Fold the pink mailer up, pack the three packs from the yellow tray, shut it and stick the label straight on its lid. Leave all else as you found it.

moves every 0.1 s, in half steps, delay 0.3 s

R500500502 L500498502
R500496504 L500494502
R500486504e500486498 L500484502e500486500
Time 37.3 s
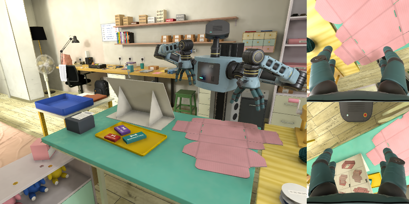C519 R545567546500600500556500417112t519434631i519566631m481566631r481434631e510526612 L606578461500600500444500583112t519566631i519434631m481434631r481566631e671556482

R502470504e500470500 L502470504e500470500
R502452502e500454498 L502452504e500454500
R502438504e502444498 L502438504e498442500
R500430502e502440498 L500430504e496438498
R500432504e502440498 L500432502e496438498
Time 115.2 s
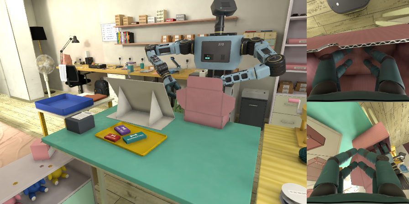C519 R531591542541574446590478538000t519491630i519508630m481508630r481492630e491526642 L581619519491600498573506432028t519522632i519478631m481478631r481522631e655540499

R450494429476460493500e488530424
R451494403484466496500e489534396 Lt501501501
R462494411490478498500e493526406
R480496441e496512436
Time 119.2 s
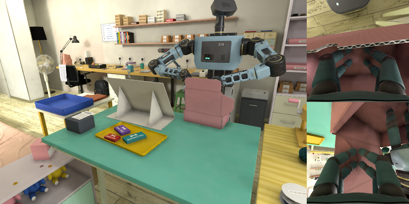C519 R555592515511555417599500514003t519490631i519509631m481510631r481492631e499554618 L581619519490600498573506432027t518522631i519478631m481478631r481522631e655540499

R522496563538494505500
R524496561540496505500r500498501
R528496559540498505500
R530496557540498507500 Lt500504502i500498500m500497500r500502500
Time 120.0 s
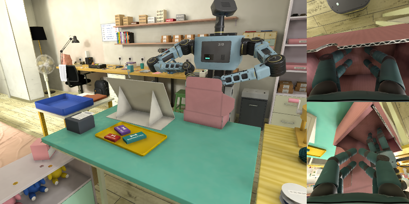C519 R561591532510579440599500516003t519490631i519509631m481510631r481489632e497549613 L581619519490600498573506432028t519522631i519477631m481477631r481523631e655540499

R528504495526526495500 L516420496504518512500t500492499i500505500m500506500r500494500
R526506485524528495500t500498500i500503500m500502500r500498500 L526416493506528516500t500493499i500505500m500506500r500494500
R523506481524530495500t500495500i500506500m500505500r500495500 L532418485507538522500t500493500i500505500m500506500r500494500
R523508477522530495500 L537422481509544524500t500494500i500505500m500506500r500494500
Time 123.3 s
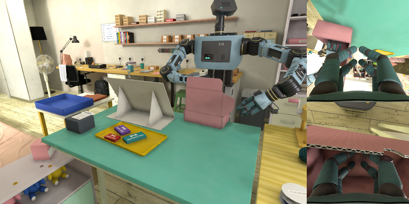C519 R573619524501599488591494460011t518488630i519515631m481515631r481485631e520562586 L603589466435565540459515410003t518510631i519490631m481491631r481509631e685533502

L500500500
Rt501489504
hold
Rt501488504
L494500510
L477496537
Rt500488505 L468494563500496500500
L484494574500484500500
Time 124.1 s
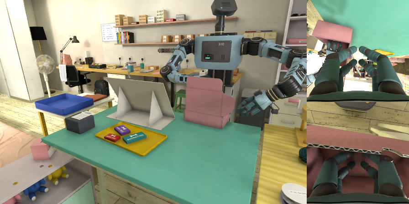C519 R574619524501599488591494460013t519486630i519515631m481515631r481485631e520562586 L604589466435565540459515410003t518510631i519490631m481491631r481509631e685533502

L508494574500472500500
Rt500487505 L524498575498466502500m500499500
L520500581494464504500m500496501
Rt500488504 L504506582490466510500
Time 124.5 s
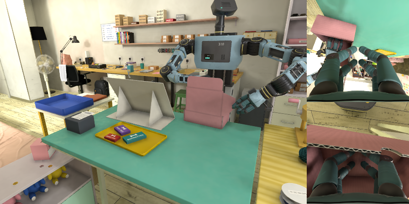C519 R574619524501599488591494460013t519486631i519515631m481515631r481485631e520562586 L601588475433565535465515407003t518510631i519490631m481494630r481509631e692532505

L490512582484468512500m500494502
L476516575482470514500
L464518565482468514500m500495502
L455516553488466512500
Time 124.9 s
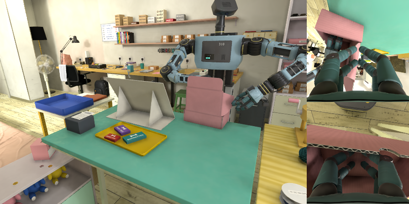C519 R574619524501599488591494460013t518485631i519515631m481515631r481485631e520562586 L603589487425564519483509402003t518510631i519490631m481492630r481509631e705528514

L449512543494464510500m500495502
L447508537498466510500
Rt501487503 L445504531500468508500
L443502524500470508500
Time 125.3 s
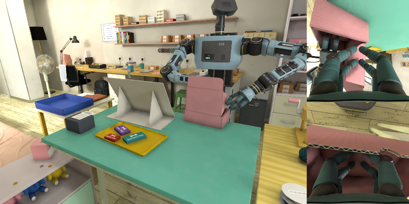C519 R574619524501599488591494460013t518486631i519515631m481515631r481485631e520562586 L598592495420561500500500400003t518510631i519490631m481491631r481509631e708528516

L442500514500472506500
L440498502498476504500
L438496492498482502500m500499500
L446498487m500502499
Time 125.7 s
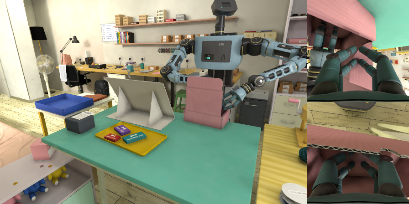C519 R574619524501599488591494460014t519485630i519515631m481515631r481485631e520562586 L590593499419558487516501401003t518510631i519490631m481489632r481509631e705534515

L464498489m500503499
Rt500487505 L480500493500498500500r500501500
hold
hold
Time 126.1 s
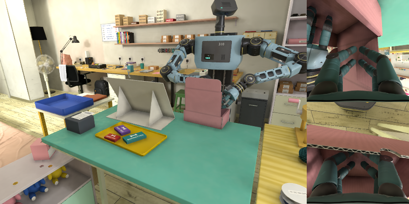C519 R574619524501599488591494460014t519485630i519515631m481515631r481485631e520562586 L582593498420557481523500403003t518510631i519490631m481488632r481509631e700539513

Lr500502500
hold
L508500506502502492500r500503501
L531496521505504478500r500503501
Rt501486505 L553492539507506464500
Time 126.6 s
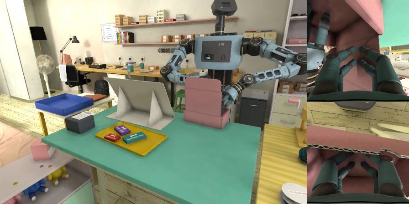C519 R574619524501599488591494460013t518485631i519515631m481515631r481485631e520562586 L581592498420557481524501403003t518510631i519490631m481490631r481508630e698541512

L565492554511506454500r500503501
R498514504t501483504i500502500m500503500r500497500 L564492562511506448500
R498492504t501482504 L560494566511506446500
R496468506t501476502i500508500m500508500r500493500 L548496565505512446500
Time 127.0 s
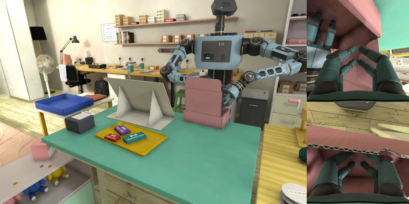C519 R574619524501599488591494460013t519485631i519515631m481515631r481485631e520562586 L587592502428568484522500402003t518510631i519490631m481490631r481510631e701536512

R492446510496504500500t501477502 L534498563499520450500
R488428514496508500500t500490499i500505500 L516498556491528456500t500511500i500489500m500489500r500510500
R487422522498512500500t499509498 L505500550487536462500
R483424528500516500500t499514498 L495504542483540466500
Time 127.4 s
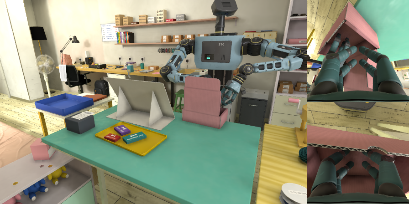C519 R573616524502599487591493459039t519465634i519520631m481521631r481480631e519561586 L596591511448585490517499401003t518510631i519490631m481490631r481511631e699533510

R477428531502520500500t499512498 L489506538483542468500e427508460
R473430535502520500500 L485506536483544470500e423510464
R467434539500520500500 L483506534483544472500e421508468
R463438541498520502500 L483506536483544474500e417508474
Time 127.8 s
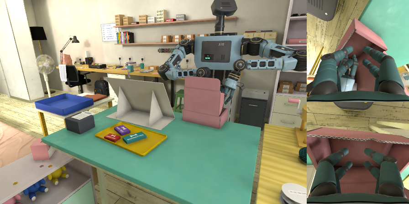C519 R571604528501599486588493452031t518475632i519522631m481523631r481478631e515559587 L596592518464593492496490401024t518520631i519480631m481480631r481520631e690535505

R459444545498520504500 L483506536481544473500
R455448545496518504500t500498500i500503500m500503500r500497500e459472531 L481508535481544473500
R451454547496518506500e449458533 L479514537481544473500
R447458547494518506500e449456539 L471528541483540476500t500499499i500502499m500503499r500497499
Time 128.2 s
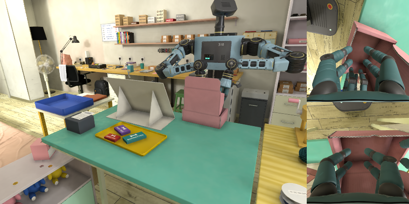C519 R566595533499599486583493444029t518477631i519522631m481523631r481478631e512557590 L594593522474596491474484405025t518521631i519480631m481479631r481521631e681536501

R445460547494518506500 L461550545486530482500t500494498i500510497m500510497r500490497
R441460542494518506500 L459566541490520488500t500499500i500503499m500503499r500497499
R439460534494518506500 L471568529t500494499i500509497m500510497r500491497
R435460522494518506500 L486564516t500501501i500499501m500500501r500501501
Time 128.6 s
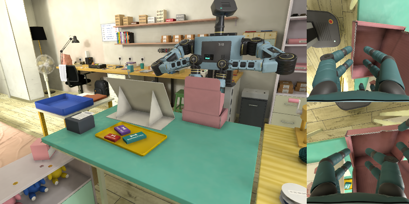C519 R558587540495598483576493436034t518475631i519525631m481526631r481475631e503551597 L590597529486598485449480416021t518519630i519482630m481482631r481518630e663539498

R432462510494518506500 L496560506500502500500t500495499i500508498m500508498r500492498
R430466498494518508500 L500550504t500498501i500500502m500501502r500500502
R430468488494518508500 L502534502t500497501i500501502r500499502
R438474484494514506500 Lt500498501i500500502m500501502r500500502
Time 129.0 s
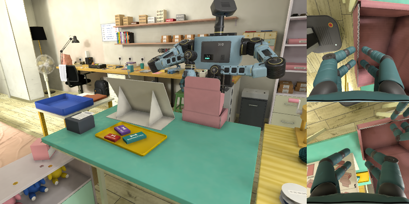C519 R548581544490597480570492429034t518475631i519525631m481526631r481475631e498547604 L586607532488598484445480419013t518516630i519487629m481487630r481513629e656544500

R460482489 Lt500496501i500503501m500503501r500497501
Lt500495500i500504500m500504500r500495500
Lt500495500i500505500m500505500r500495500
R500498500 Lt500494500i500505500m500505500r500495500
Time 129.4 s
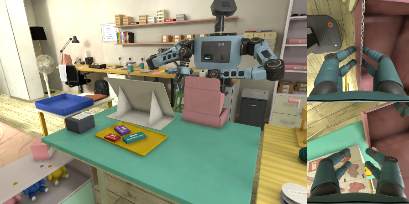C519 R538577542486596478564492424034t518475631i519525631m481526631r481475631e495543608 L586611532488598484445480419007t518512631i519489631m481490631r481511631e656545501

Lt500499499i500501499m500501499r500498499
Lt500494497i500508496m500509495r500490495
L496500488500492500500t500489494i500516491m500517490r500483490
L485500460500478500500t500486493i500522488m500523487r500478488
L472498431500464500500m500522488
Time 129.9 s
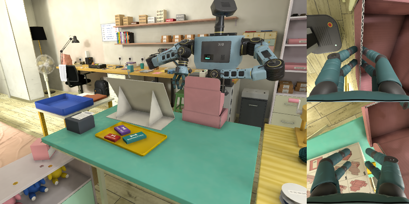C519 R537576542485596477564492424034t518475631i519525631m481526631r481475631e495543609 L586611532488598484445480419001t518509632i519492631m481492632r481509632e657545501

L464498411500454500500t500487493i500520489m500521488
L463498405498450500500i500519489
L461498403498448500500
L461498401498448500500
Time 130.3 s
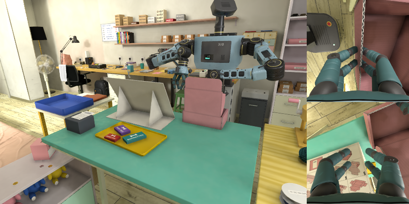C519 R537576542485596477564492424034t518475631i519525631m481526631r481475631e495543609 L584612526490598483454481413000t518507631i519494630m481494630r481507631e656545501

L461498401498446500500
L463498401498448502500
L463498401498448502500
L466498415498454502500t500493497i500511495m500512495r500488495
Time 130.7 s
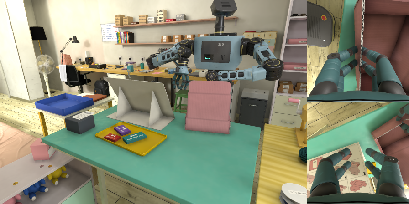C519 R537576542485596477564492424034t518475631i519525631m481526631r481475631e495543609 L578612510496598481479481404000t518507630i519494630m481494630r481507631e652545501

L478498443t500499500i500501500m500501500r500499500
Lt500502500i500498500m500498500r500502500
Lt500504500i500496500m500496500r500504500
Lt500507499i500493499m500493499r500507499
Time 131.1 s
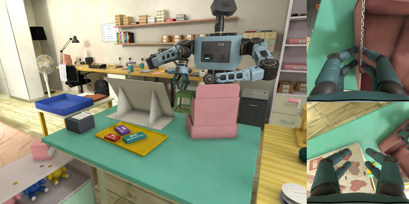C519 R537576542485596477564492424034t518475631i519525631m481526631r481475631e495543609 L572612497500598481503481402000t518507630i519494630m481494630r481507631e648545501

Lt500507500i500493500m500492500r500507500
L502500500500500500500t500504500m500494500r500505500
hold
L498480500t500505500i500494500m500494500r500505500
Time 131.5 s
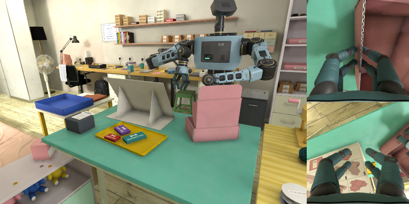C519 R537576542485596477564492424034t518475631i519525631m481526631r481475631e495543609 L571611493501598480510480403009t518513630i519488630m481488631r481513631e646545502

L492442500m500495500
L498410496500502500500i500495500r500504500
L524402493498510500500
L560418488498520502500e569458476
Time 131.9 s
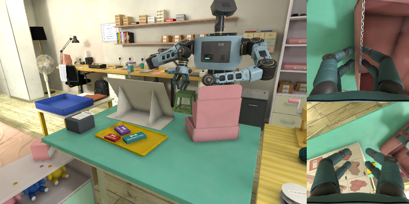C519 R537576542485596477564492424034t518475631i519525631m481526631r481475631e495543609 L571610493501598480510480402019t518518631i519483631m481482631r481518631e646544501

R502498502 L596446485498532502500
L623468483498538502500
L636482484498542502500
L640488484496542502500
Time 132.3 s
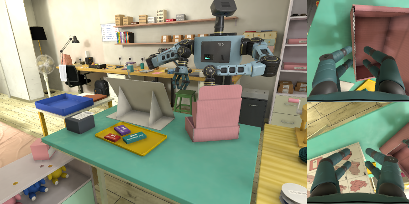C519 R536576542486596477564492424034t518475631i519525631m481526631r481475631e495543609 L574597492499598479504479402026t518521631i519479631m481479631r481521631e654538498

L641490482496544502500
L641492482496544502500
L641492482496544500500
L622492487498538500500
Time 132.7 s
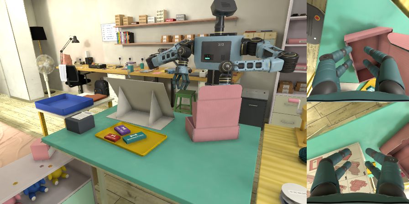C519 R537576542485596477564492424034t518475631i519525631m481526631r481475631e495543609 L594593489493597478484477404026t518521631i519479631m481479631r481521631e678534499

L582494492
L542496497
hold
hold
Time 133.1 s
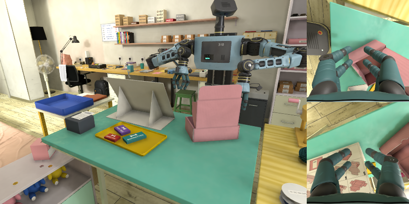C519 R537576542485596477564492424034t518475631i519525631m481526631r481475631e495543609 L613592486488597478465475410026t518521631i519479631m481479631r481521631e695529506

hold
hold
hold
hold
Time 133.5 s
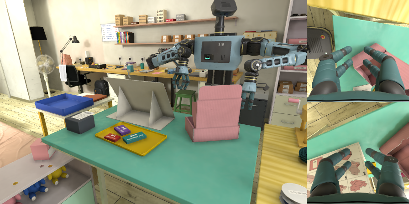C519 R537576542485596477564492424034t518475631i519525631m481526631r481475631e495543609 L618592486487597479460475412026t518521631i519479631m481479631r481521631e700528509

L500498504
hold
hold
L502498502
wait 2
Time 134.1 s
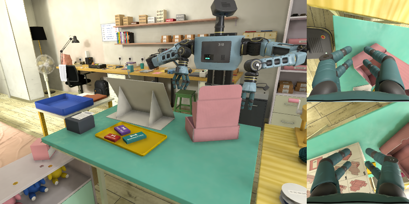C519 R537576542485596477564492424034t518475631i519525631m481526631r481475631e495543609 L618592486487597479460475412026t518521631i519479631m481479631r481521631e700528509

hold
R500496502 L500496502
R500488502e500486498 L500488502e500486498
R500474502e500472498 L500474502e500472498
R500458502e500458498 L500458502e500456500
R500444502e500448496 L500442504e500446500
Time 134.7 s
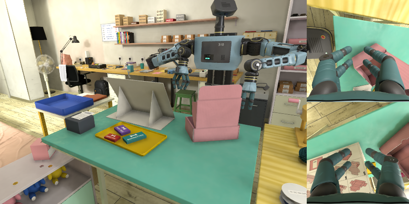C519 R537576542485596477564492424034t518475631i519525631m481526631r481475631e495543609 L618591486487597479460475412026t518521631i519479631m481479631r481521631e700527509

R500434502e500444496 L500434504e500444500
R500436502e500442496 L500434502e500442500
R500438502e500442498 L500438502e500444500
R502442502e500442498 L500440502e500442500
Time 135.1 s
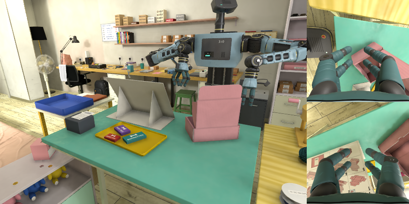C519 R537568542485596477564492424034t518475631i519525631m481526631r481475631e495536608 L618584486487597479460475412026t518521631i519479631m481479631r481521631e700520509

R502442502e500442498 L500442502e500442500
R502444502e500444500 L500444502e500444500
R500442504e500442500 L500442502e500442500
R500442504e500444500 L500442502e500444500
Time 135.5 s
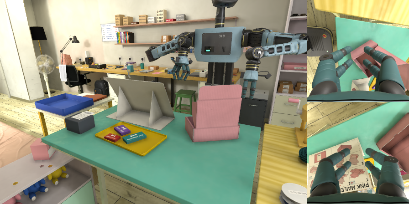C519 R537559542485596477564492424034t518475631i519525631m481526631r481475631e495527608 L618574486487597479460475412026t518521631i519479631m481479631r481521631e700511509

R500444502e500444500 L500442502e500444500
R500442502e500442498 L500442502e500444500
R500444502e500444498 L500444502e500444500
R500446502e500446498 L500446502e500446500
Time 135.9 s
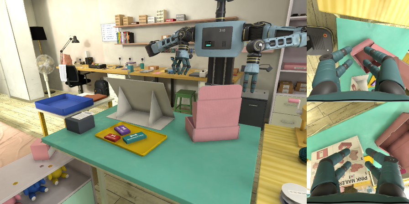C519 R537550542485596477564492424034t518475631i519525631m481526631r481475631e495518608 L618566486487597479460475412026t518521631i519479631m481479631r481521631e700502509

R500450502e502450500 L500450502e500448500
R500460502e502452504 L500460504e498452500
L500474502e496466498
R500488504
